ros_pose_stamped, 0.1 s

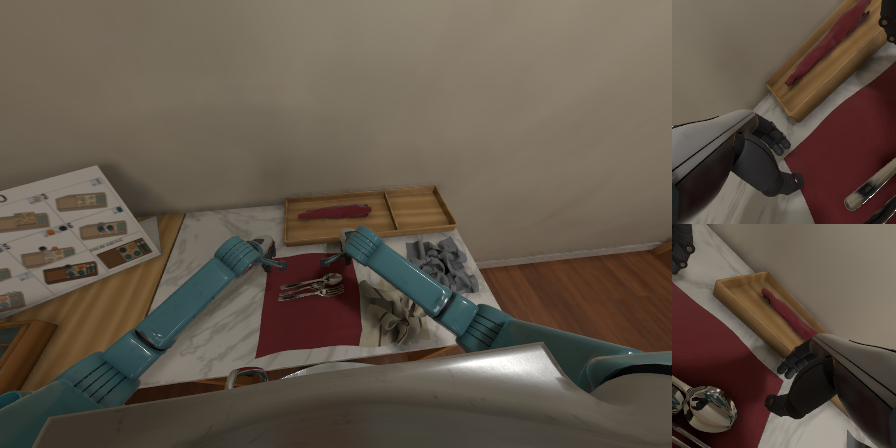R 445 -85 882, -5 0 -100, 100 -2 -5, 36, tips 15 23 124, 21 72 125, 4 75 125. L 453 148 881, -5 0 -100, -100 2 5, 39, tips 15 -20 124, 21 -74 125, 4 -75 125. Base. Camera 104 -9 1493, 60 -8 -79, -13 -99 0
right_pose: {position: {x: 0.4453, y: -0.0853, z: 0.8823}, orientation: {x: -0.712, y: -0.701, z: 0.018, w: 0.020}}
right_gripper: {position: 0.0360}
right_thumb: {thumb_x: 0.0154, thumb_y: 0.0227, thumb_z: 0.1240}
right_index: {index_x: 0.0207, index_y: 0.0722, index_z: 0.1253}
right_middle: {middle_x: 0.0044, middle_y: 0.0752, middle_z: 0.1251}
left_pose: {position: {x: 0.4526, y: 0.1476, z: 0.8811}, orientation: {x: 0.700, y: -0.714, z: -0.019, w: 0.018}}
left_gripper: {position: 0.0393}
left_thumb: {thumb_x: 0.0146, thumb_y: -0.0201, thumb_z: 0.1239}
left_index: {index_x: 0.0213, index_y: -0.0744, index_z: 0.1252}
left_middle: {middle_x: 0.0042, middle_y: -0.0745, middle_z: 0.1255}
base: {forward: 0.0000, left: 0.0000, turn_left: 0.000}

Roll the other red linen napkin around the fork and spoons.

right_pose: {position: {x: 0.4464, y: -0.0851, z: 0.8732}, orientation: {x: -0.713, y: -0.701, z: 0.017, w: 0.019}}
right_gripper: {position: 0.0398}
right_thumb: {thumb_x: 0.0155, thumb_y: 0.0194, thumb_z: 0.1243}
right_index: {index_x: 0.0206, index_y: 0.0748, index_z: 0.1259}
right_middle: {middle_x: 0.0044, middle_y: 0.0753, middle_z: 0.1253}
left_pose: {position: {x: 0.4526, y: 0.1480, z: 0.8718}, orientation: {x: 0.702, y: -0.712, z: -0.018, w: 0.018}}
left_gripper: {position: 0.0396}
left_thumb: {thumb_x: 0.0148, thumb_y: -0.0199, thumb_z: 0.1239}
left_index: {index_x: 0.0213, index_y: -0.0745, index_z: 0.1252}
left_middle: {middle_x: 0.0042, middle_y: -0.0746, middle_z: 0.1254}
base: {forward: 0.0001, left: 0.0002, turn_left: 0.000}
